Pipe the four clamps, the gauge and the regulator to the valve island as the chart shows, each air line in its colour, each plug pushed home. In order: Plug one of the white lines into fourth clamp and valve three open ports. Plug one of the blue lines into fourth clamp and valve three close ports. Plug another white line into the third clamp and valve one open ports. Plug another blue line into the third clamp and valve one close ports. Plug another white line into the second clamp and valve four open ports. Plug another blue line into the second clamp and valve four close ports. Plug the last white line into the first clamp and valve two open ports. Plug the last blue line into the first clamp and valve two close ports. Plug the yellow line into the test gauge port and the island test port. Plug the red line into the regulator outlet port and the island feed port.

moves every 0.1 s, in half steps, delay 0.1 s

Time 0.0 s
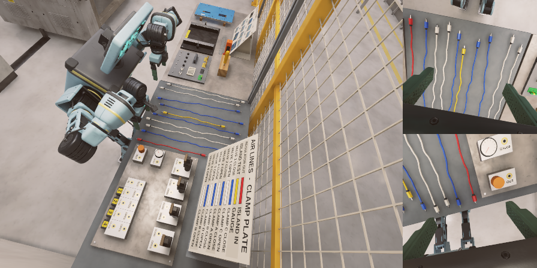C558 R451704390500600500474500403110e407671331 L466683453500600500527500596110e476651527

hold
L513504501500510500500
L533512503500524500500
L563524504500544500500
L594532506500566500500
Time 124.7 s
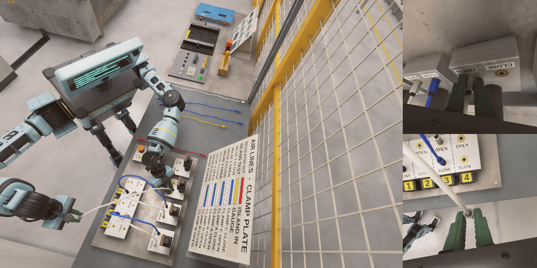C558 R403726278529596496487500401014e317689308 L491748312539582457573500568014e489689410

hold
L500500500503500501510
R504502499499498498500
R509502495500494496500 L498500501501500502508
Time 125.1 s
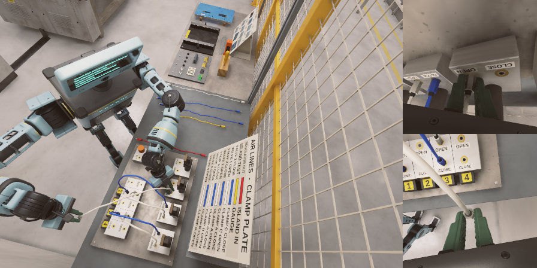C558 R403726278529596496487500401014e317689308 L491748312539582458573500568023e489689409

R514504491500492494500 L495498504500500500500
R517504489500490489500 L486494509
R523506487500486487500 L468482523
R527506486499484485500 L456470536500500500504
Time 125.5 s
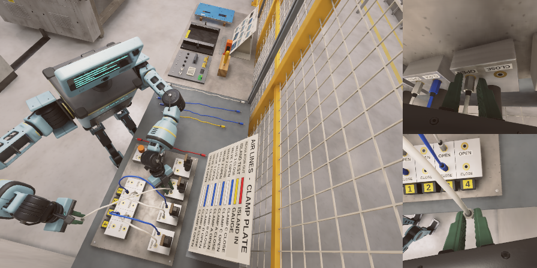C558 R406726276535594498494500400014e318690307 L488747314539582458573500568023e489689410

R530508484501484485500 L457462544e514456527
R534508483503484484500 L471456554501504502504
R536510482501482485500 L500450568507512506500
R536510482501484485500 L526442588515524512505
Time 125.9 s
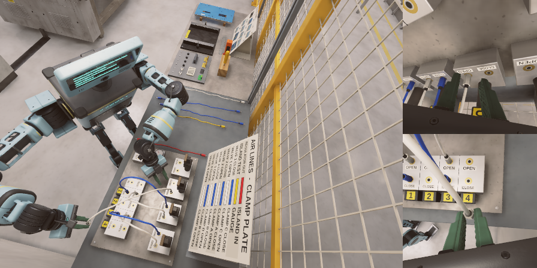C558 R413728272545589503506500400014e320691306 L481739324537582457575500566031e493680415

R537510484501486487500 L547434610523540517500e573470616
R533510486502488489500 L555432625528552519506e569478628
R529508487502490489500 L557434626534560517500e553492615
R527508488501490491500 L553440621538566516504e535498589
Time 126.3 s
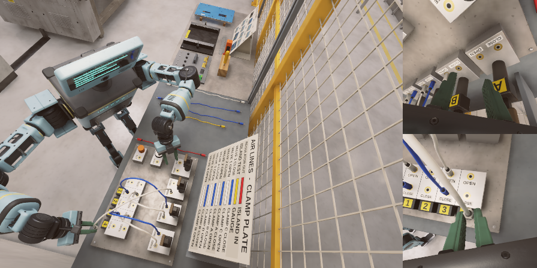C558 R419730269552585508516500401014e326693304 L490726344519591463589500545042e507674438

R530512489502492493500 L552450611540572511500e520498559
R533512490 L550460599543576506503e507494531
R530514493501498497500 L545470586544580499500e498492507
R528514496 L538474573542584493503e493488494
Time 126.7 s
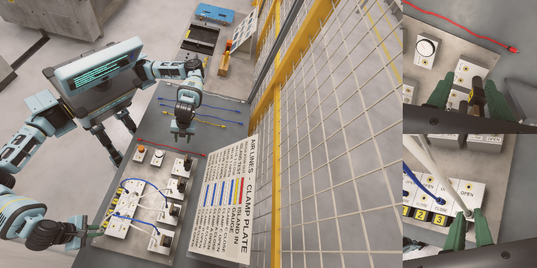C558 R426732266556582512521500402014e332694303 L503715370499599490599500488049e512674452

R530518500 L534480564540586487500e491484493
R531520503 L533482560537588480500e490474502
R533522509 L532486557533588475500e493474515
R531522510 L530484553527586471505e498478530
